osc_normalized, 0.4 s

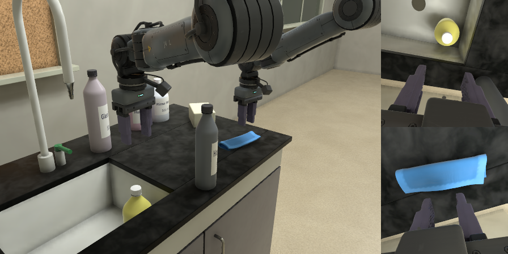R 242 -289 95, 0 1 -100, -17 -99 -1, 35. L 296 162 179, 0 0 -100, 0 -100 0, 55. Base. Camera -273 632 503, 59 -71 -39, -77 -64 0

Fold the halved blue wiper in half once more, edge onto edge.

[0.005, -0.283, -0.226, 0.130, -0.026, -0.026, -0.02, 0.000, 0.000, 0.000, 0.000, 0.000, 0.000, -0.17, 0.000, 0.000, 0.000]
